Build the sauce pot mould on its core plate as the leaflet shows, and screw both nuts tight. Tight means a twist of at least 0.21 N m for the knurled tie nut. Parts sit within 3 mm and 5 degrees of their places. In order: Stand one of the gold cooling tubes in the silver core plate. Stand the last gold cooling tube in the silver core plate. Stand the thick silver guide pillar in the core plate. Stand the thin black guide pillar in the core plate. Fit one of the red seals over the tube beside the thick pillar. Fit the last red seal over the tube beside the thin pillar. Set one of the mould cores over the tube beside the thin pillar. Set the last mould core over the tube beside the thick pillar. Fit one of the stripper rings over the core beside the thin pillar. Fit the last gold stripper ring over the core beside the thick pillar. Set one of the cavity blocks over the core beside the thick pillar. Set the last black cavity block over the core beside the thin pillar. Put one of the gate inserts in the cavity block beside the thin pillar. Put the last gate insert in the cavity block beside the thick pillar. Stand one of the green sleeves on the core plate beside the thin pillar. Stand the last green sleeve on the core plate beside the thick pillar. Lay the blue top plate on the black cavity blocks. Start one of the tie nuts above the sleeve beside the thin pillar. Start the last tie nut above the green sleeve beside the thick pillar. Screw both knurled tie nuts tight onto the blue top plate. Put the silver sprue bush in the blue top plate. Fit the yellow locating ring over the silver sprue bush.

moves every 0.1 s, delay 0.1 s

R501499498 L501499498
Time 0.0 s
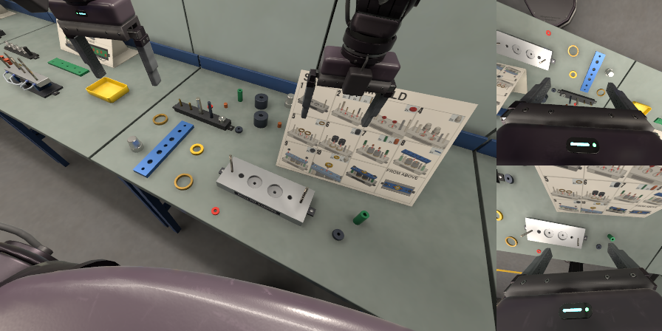C554 R542575331500600500598500480110e583497267 L439559342500600500402500520110e408492273

R501498498 L501497498
R501493499e499494502 L501492498e502493503
R501486499e499487502 L501486499e502486503
R500480498e498482502 L501481499e502481503
R500476498e497480501 L500476498e504479502
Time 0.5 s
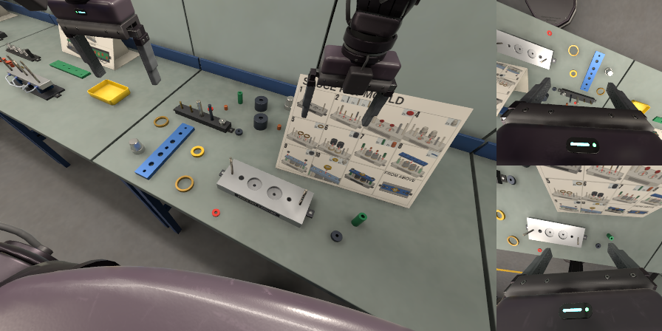C554 R542574331500600500598500480110e583498267 L439559342500600500402500520110e408493272

R501474498e497479501 L500474498e505478502
R501478498e498480502 L501477498e504479502
R501480499e499481502 L501479499e503480503
R501481499e499481502 L501480499e502480503
R501480499e499481502 L501480499e502480503
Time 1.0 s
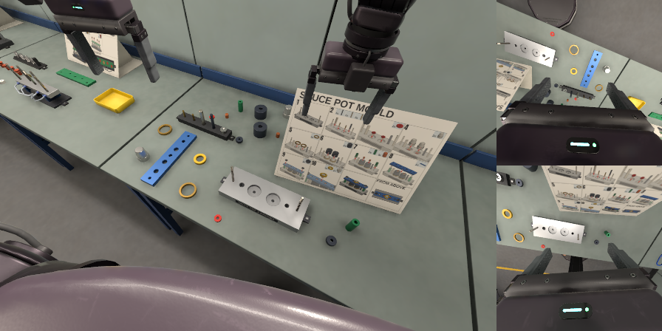C554 R542573331500600500598500480110e582497267 L439558342500600500402500520110e409492272

R501480498e499481502 L501480498e502480503
R501479498e498481502 L501478498e502480503
R501480498e498481502 L501479498e502480503
R500480498e498481502 L501480498e502480503
R500480499e499481502 L501480498e502480503
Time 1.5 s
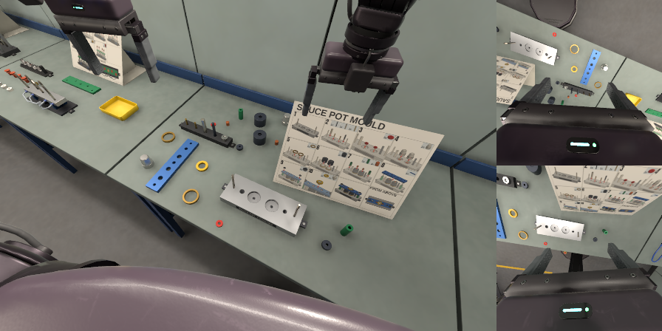C554 R542573331500600500598500480110e582497267 L439558342500600500402500520110e409492272

R501480499e499481503 L501480498e502480503
R501484498e500482503 L501484499e500482504
R501490498e500488503 L500490499e499487504
L501496498
hold
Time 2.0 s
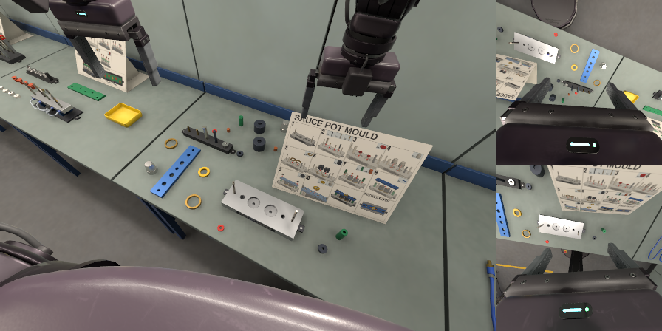C554 R542575331500600500598500480110e583497267 L439560342500600500402500520110e408492273

hold
hold
hold
B500501498
B502508490
B506519477
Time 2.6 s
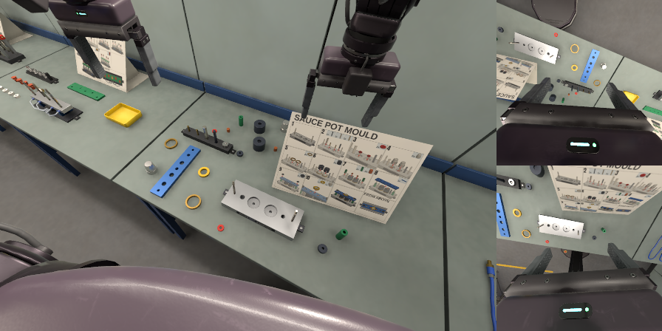C554 R542575331500600500598500480110e583497267 L439559342500600500402500520110e408492272

L498500500 B511530463
B514538452
B516545443
B518549438
B519550437
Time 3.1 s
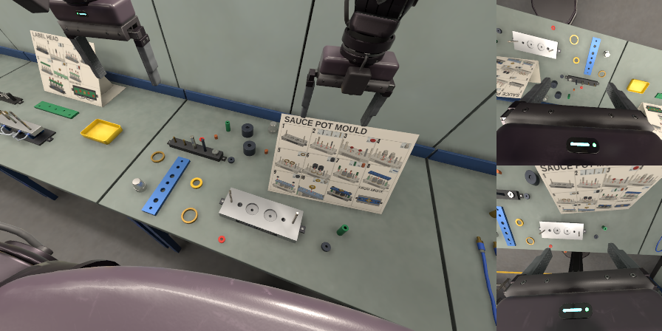C554 R542575332500600500598500480110e580497268 L439559343500600500402500520110e406492277

B518547439
B516543445
B513536453
B510527464
B506517478
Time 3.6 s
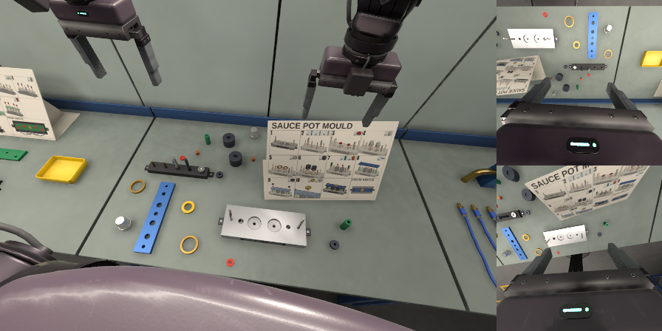C554 R543575331500600500598500480110e584497266 L440560342500600500402500520110e410492272

hold
hold
hold
hold
hold
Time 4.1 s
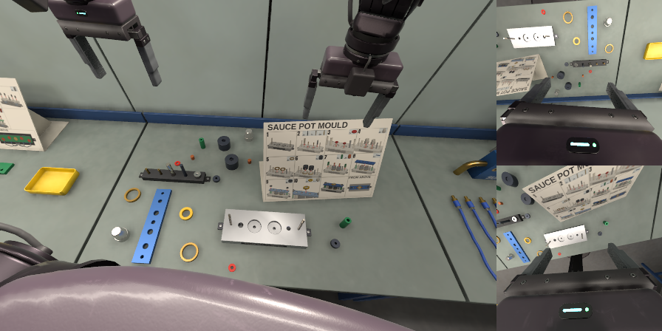C554 R543574331500600500598500480110e583497267 L439559342500600500402500520110e408492272

hold
hold
hold
hold
hold
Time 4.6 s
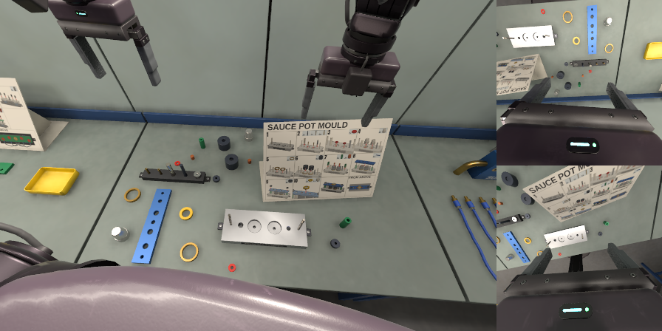C554 R542575331500600499598500480110e583497267 L439560342500600500402500520110e409492272

L501499498
L499499499
L494498500501499499500
R500500499 L488497501502498499500
L483496501503497498500
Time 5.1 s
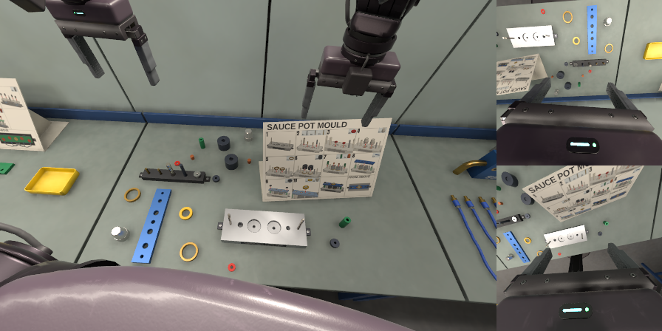C554 R542575331500600500598500480110e583497267 L438559342501600501402501519110e407492272

L478494501503497498500e492502492
L472494501504496497500e491502490
L468495501505495497500e487505488
L463497500505495496500e484508487
L459499499505495496500
